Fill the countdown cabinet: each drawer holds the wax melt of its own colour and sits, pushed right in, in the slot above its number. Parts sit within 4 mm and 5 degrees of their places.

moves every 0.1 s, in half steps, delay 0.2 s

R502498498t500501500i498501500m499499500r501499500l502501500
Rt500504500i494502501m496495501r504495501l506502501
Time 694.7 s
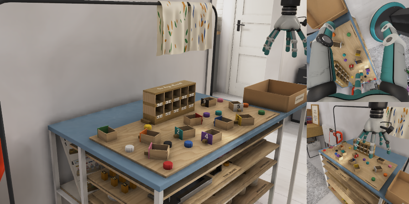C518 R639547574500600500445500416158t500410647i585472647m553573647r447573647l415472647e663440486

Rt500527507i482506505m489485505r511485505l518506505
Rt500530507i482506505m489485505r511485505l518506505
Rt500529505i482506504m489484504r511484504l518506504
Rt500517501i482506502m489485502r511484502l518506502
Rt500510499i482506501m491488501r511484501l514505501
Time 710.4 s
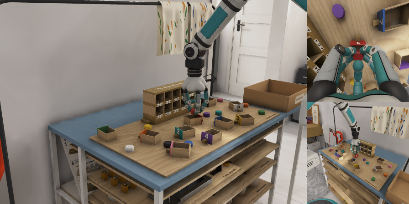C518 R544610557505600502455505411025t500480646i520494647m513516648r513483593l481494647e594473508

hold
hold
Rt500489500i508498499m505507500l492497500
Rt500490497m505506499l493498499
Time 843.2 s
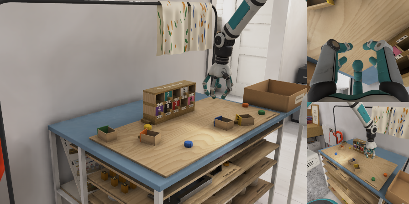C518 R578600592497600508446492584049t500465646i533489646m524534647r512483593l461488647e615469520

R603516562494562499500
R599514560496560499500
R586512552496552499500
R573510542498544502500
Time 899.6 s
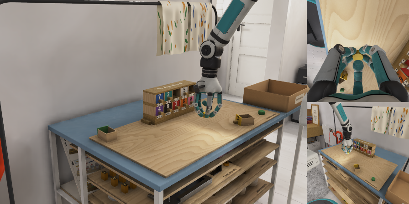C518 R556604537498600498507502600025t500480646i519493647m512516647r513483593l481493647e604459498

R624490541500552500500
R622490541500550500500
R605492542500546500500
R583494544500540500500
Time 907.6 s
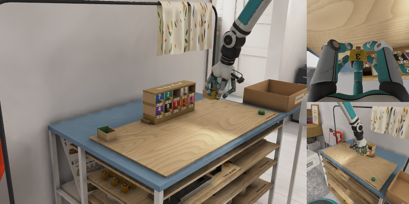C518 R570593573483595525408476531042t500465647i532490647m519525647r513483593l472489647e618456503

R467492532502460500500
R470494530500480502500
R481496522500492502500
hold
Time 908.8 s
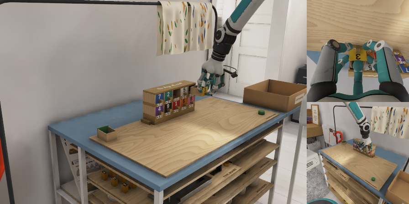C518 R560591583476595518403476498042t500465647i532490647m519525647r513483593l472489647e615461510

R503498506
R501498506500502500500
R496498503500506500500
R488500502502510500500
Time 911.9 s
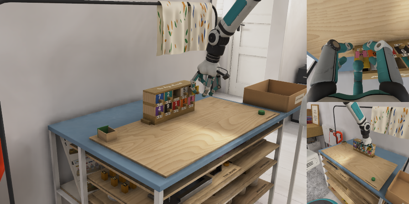C518 R559594585484597519407479531049t500465647i532490647m524533647r513483593l461487646e611464512

R525508505488516496500
R512502504492508497500
R499498506
R493498507
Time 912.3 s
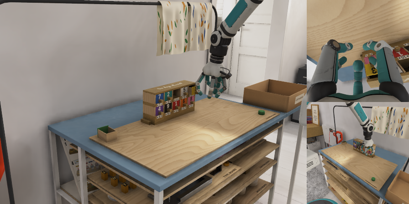C518 R566597586490599510413487548049t500465647i532490647m524533647r513483593l461487646e612467516

R493500507
R493498507
R493498507
R491498509
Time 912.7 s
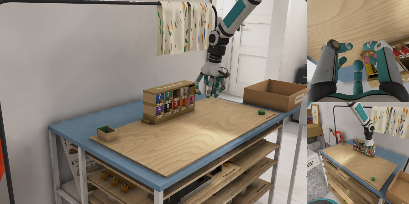C518 R564597588490599509413487548048t500465647i532490647m524533647r513483593l461487646e611468517

R490498511
R490498511
R493498509
R493498507
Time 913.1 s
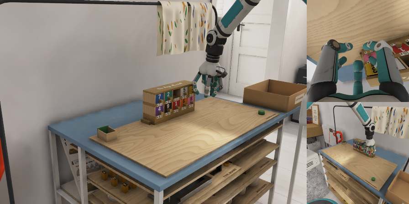C518 R562597590490599509413487548048t500465647i532490647m524533647r513483593l461487646e610469518

R495498505
hold
Rm499503500
Rm499506501
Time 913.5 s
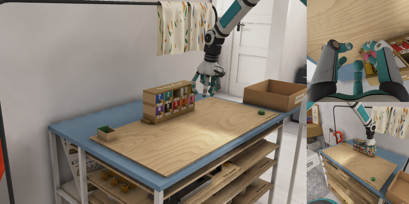C518 R560597592490599509413487548047t500465647i532490647m524531646r513483593l461487646e609471519

Rm499508501
R503498496m499510501
R514496486m500511502
R526492469m501511502
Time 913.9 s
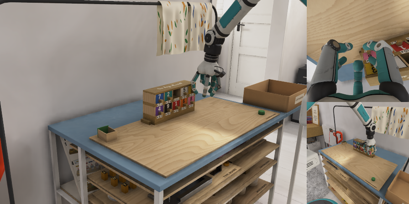C518 R560597592490599509413487547047t500465647i532490647m523532646r513483593l461487646e609471519

R528494445502498500500m502503501
R512498427504496501500m501495499
R466502423504494501500m500492499
R419506427502494500500
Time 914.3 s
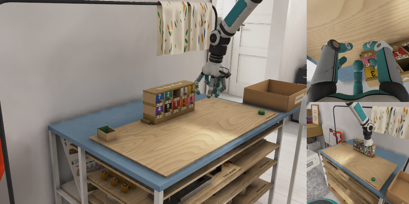C518 R565596581490599511412486546052t500465647i532490647m524540648r513483593l461487646e612464512

R397510429502494500500m500496499
R394508431504492501500
R396506431504492501500
R398506432502494502500
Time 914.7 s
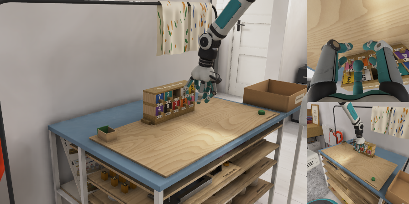C518 R547598567489599513411485542049t500465647i532490647m524534647r513483593l461487646e605464507

R398508432502494502500
R398508432504492503500
R397508429504492503500
R396506431504494503500
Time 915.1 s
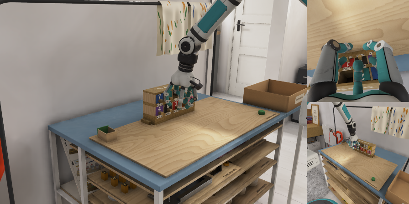C518 R525600552488598515409484537048t500465647i532490647m524533646r513483593l461487646e594468501

R398508432502494502500
R398508432502492502500
R398508432504492503500
R398506432504492503500
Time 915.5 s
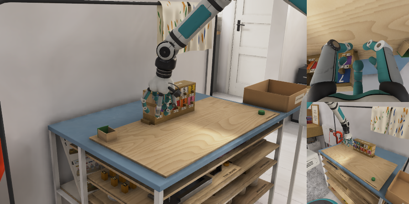C518 R499602535487598517407482531048t500465647i532490647m524533646r513483593l461487646e580477492

R398506432504492503500
R400506434504494503500
R409506439502494502500
R420506447502494502500
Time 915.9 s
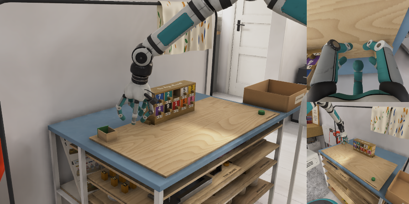C518 R479604522485597519405481526048t500465647i532490647m524533646r513483593l461487646e572485486

R441504462502496502500
R461502475502498502500
R482498487
hold
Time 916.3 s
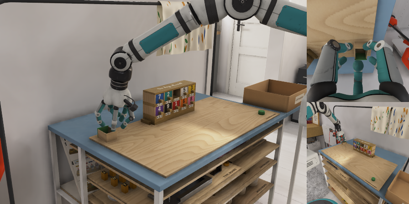C518 R463606511484597520405480523048t500465647i532490647m524533646r513483593l461487646e563499481

hold
hold
hold
hold
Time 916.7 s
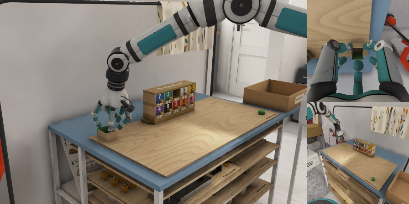C518 R461606510484597520405479522048t500465647i532490647m524533646r513483593l461487646e562501480

R504496503
hold
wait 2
R504520501
R504540501
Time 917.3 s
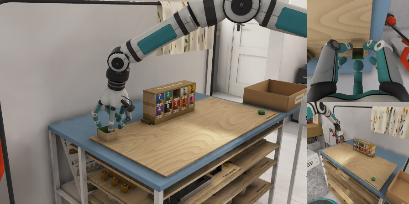C518 R461605510484597520405479522048t500465647i532490647m524533646r513483593l461487646e562501480

R504546501
R502538500
R502520500
hold
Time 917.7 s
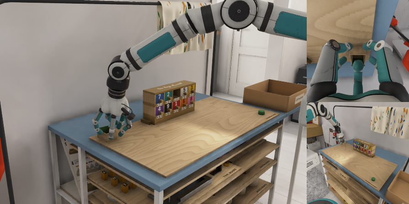C518 R461615510484597520405479523048t500465647i532490647m524533646r513483593l461487646e561507480

R504496501
hold
R502498500m494492501l509503500
Rl509503501
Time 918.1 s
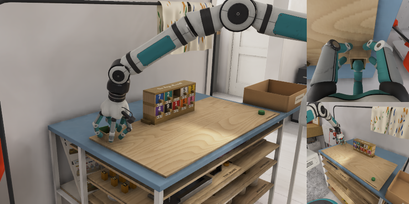C518 R462616510484597520405479522048t500465647i532490647m524533646r513483593l461487646e561507480

Rm494492500l509503500
Rm496495499l506502500
Rm496495499l506502499
Rm494493498l509504498
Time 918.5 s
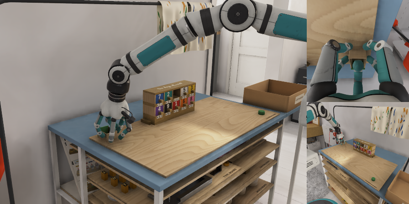C518 R461616510484597520405479522042t500465647i532490647m519525648r513483593l470489648e560507480

Rm493492496l512506497
Rm491490495l513506496
Rm489489494l514507494
Rm487490493l515508493
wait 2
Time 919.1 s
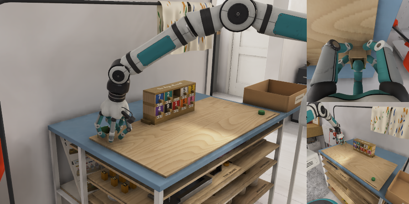C518 R461616510484597520405479522042t500465647i532490647m519524648r513483593l471490648e560507480

R502476500
R504452501500504500500
R506438499500518500500
R512442498500536500500
R516462498500554500500
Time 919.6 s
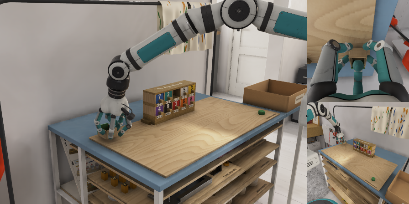C518 R461611510484597520405479523042t500465647i532490647m519524647r513483593l471489648e561504480

R518484498500566500500
R519498496500570500500
R519498496500570500500
R519498496500572500500
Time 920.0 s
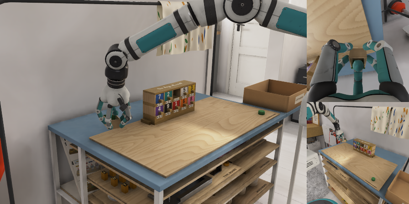C518 R464603510492597524420479557042t500465647i532490647m519524647r513483593l471489648e562502478

R518502498502568500500
R516520498500552498500
R510538499500532500500
R506546501500516500500
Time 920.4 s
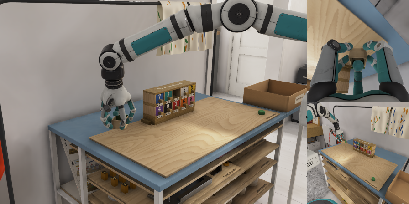C518 R468603509506597526460479589042t500465647i532490647m519524647r513483593l471489648e560508478

R504542501
R504532501
R504518501
R502506500
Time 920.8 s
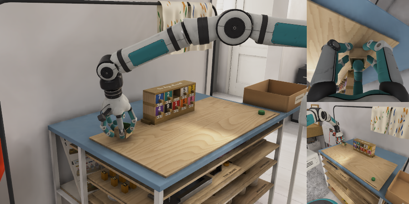C518 R469613509510597524474479594042t500465647i532490647m519524647r513483593l471489648e558517478

hold
hold
hold
Rm506508500l490497500
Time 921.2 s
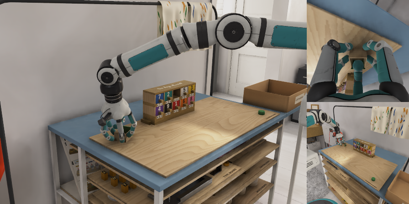C518 R469616509510597524474479594042t500465647i532490647m519524647r513483593l471489648e558519478

Rm505507499l492497499
Rm505507499l492497499
Rm504506500l493498500
Rm502503500l496500500
Rm500501500l499501500
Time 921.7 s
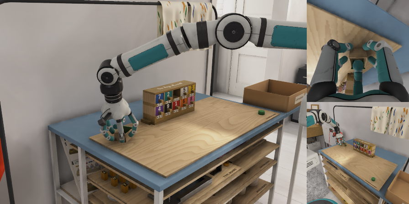C518 R469616509510597524474479594047t500465647i532490647m524531646r513483593l463487647e558519478

hold
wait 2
R504476501
R510456503
R532454514
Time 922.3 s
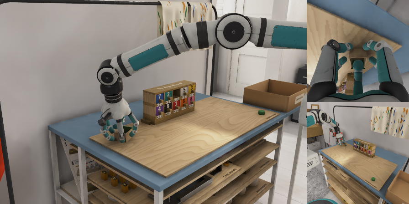C518 R469615509510596524474479594049t500465647i532490647m525533646r513483593l461487647e558519478

R557466526498498502500
R578476537496498501500
R595488545496498501500
R606496551496498501500
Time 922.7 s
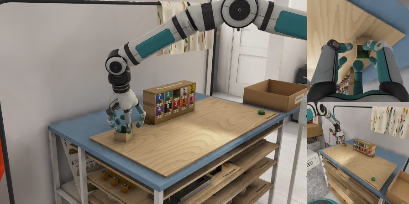C518 R480607514509597523473480594049t500465647i532490647m525533646r513483593l461487647e563499481

R612498555494498501500
R616498556494498501500
R618498556494498501500
R616496556496498501500
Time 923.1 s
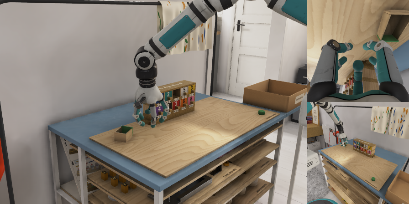C518 R500607525507598520472483594049t500465647i532490647m525533646r513483593l461487647e572485486

R616496556496496501500
R616498556494496501500
R618498556494498499500
R616498556496498499500
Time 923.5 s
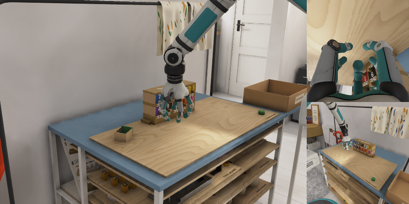C518 R525606537505599516469486594049t500465647i532490647m525533646r513483593l461487647e584473493

R616498556496498501500
R616498556494498501500
R616498556494498499500
R616498556496496499500
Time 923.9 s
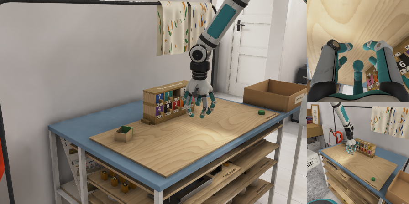C518 R553606551503599512468490594049t500465647i532490647m525533646r513483593l461487647e599465502

R616500556496496501500
R616498556496498501500
R616498556496498499500
R616498554496498499500
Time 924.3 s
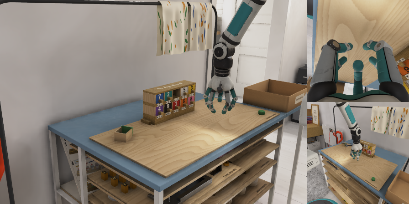C518 R575607562502600508466493594049t500465647i532490647m525533646r513483593l461487647e609462508

R616498556496498501500
R614498556496498501500
R614500556494496499500
R610500551494496499500
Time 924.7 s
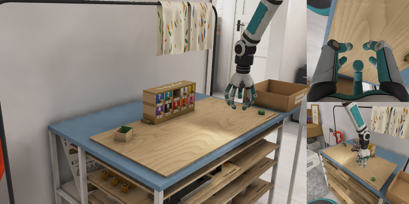C518 R600606575500600505464496593049t500465647i532490647m525533646r513483593l461487647e621462515

R602498548496498499500
R587498540498498500500
R563498529
R538498517
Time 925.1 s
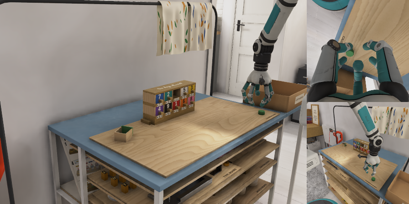C518 R623607586500600500462500592049t500465647i532490647m525533646r513483593l461487647e633464521

R515498506500500500500
hold
hold
R500498498500500498500
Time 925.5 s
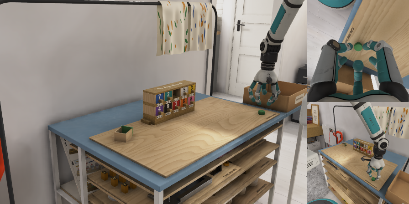C518 R630607589499600500461500592049t500465647i532490647m525533646r513483593l461487647e637466524

hold
R500504498
R498518498
R498532498
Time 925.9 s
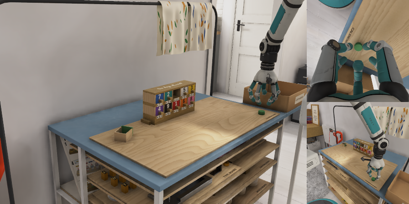C518 R630607589500600500461500592049t500465647i532490647m525533646r513483593l461487647e637466524

R500542498
R500544498
R500536498
R500522498
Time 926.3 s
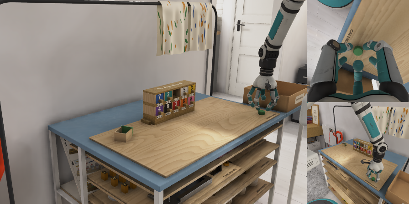C518 R629614589500600500461500592049t500465647i532490647m525533646r513483593l461487647e637470528

R500510498
hold
hold
hold
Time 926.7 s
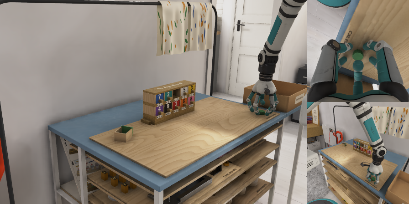C518 R629619589500600500461500592049t500465647i532490647m525533646r513483593l461487647e636473531

hold
R501498496
hold
R499498496
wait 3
Rt500514500i493502501m495494502l507502502
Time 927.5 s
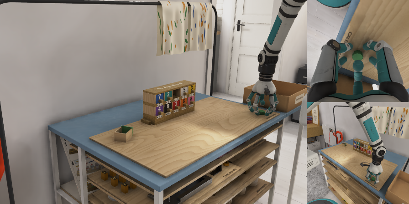C518 R629619589500600500461500592049t500465647i532490647m525533646r513483593l461487647e636473531

hold
Ri492503501m495494502l507502502
Ri491503499m495493501l509503500
Rm494492500l510504499
Rm493491498l511504498
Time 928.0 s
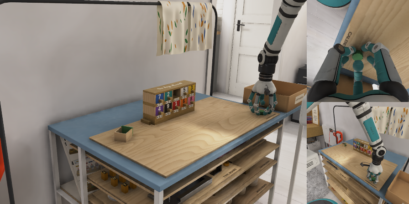C518 R629619589500600500461500592035t500479647i525492648m520527649r513483593l468489649e636473531

Rm494491497l510503498
hold
Rm497496499l505501499
Rm495494498l507503497
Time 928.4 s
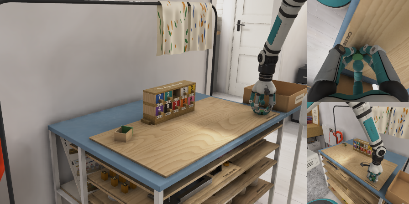C518 R629619589500600500461500592027t500479647i520494647m513518647r513483593l479493648e636473531

Rt500501499m493491497l509504496
Rt500502498i498500499m492490495l511505494
R502494498t500503498i498501499m490489494l512506493
R502476498t500504498m489488492l513506492
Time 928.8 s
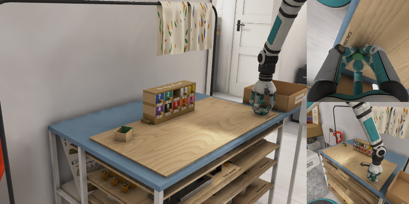C518 R629619589500600500461500592026t500479647i520493647m513517648r513483593l480493648e636473531

R497456496500498500500t500505499i497501499m489489492l514507492
R479442489500488500500
R456440480500476500500
R424458464498458500500
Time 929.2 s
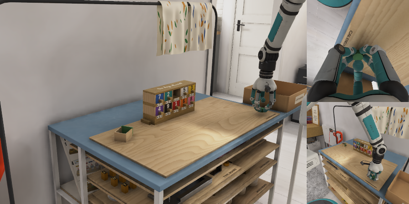C518 R628613588500600500460500592025t500480646i519494647m512517648r513483593l481494647e636468526

R398482452498444500500t500498500i500499500m497496497l503500499
R386494446498438500500m497495496l505500498
R384494448498436502500l507501497
R386494448498436502500t500501499i500500499m495493495l509503496
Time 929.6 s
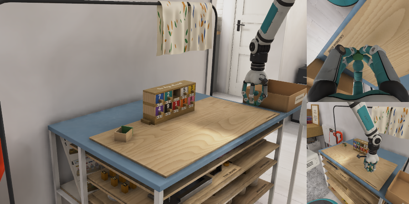C518 R613606582501600499436501577025t500480647i519494647m512517648r513483593l480494647e629464520

R386494448498436502500t500503498i499501499m493492494l511505495
R386492446498436502500t500505498i498502499m491491494l513507494
R386494446500436500500
R386494448500436500500
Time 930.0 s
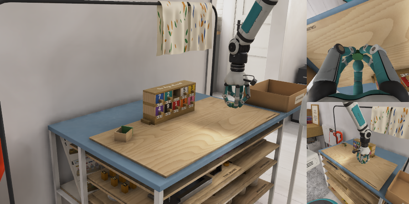C518 R588605570501600499407502538026t500479646i520493646m513516646r513483593l481492647e617463514

R386494448498436502500t500500501i499500500m497497500l503502498
R386494448498438502500t500500501m495495499l504502497
R386494448500438500500t500501501i498499501m493493498l505503496
R386494448500436500500t500502499i497499500m492490495l507503495
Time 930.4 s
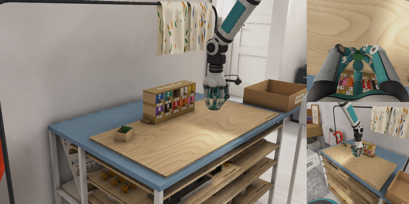C518 R563604559503600499401502489026t500480646i520494647m513517647r513483593l481494648e605465508

R388494449498436500500t500503498m491489493l510504494
R388494449498436500500t500504497i497501498l512505494
R386492448500438502500
R386492448500438502500
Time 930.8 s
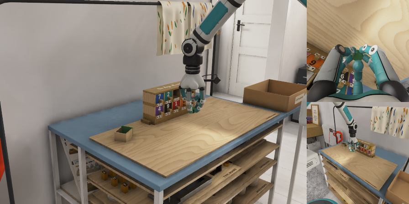C518 R537603547504600500417503444025t500479647i519493648m512516648r513483593l480493647e593469503

R388494449500436500500
R388494449500436500500t500500501i501500500m499498498l503501500
R388494449500436500500i501501500m498497497l505502500
R388494450500438502500l508503499
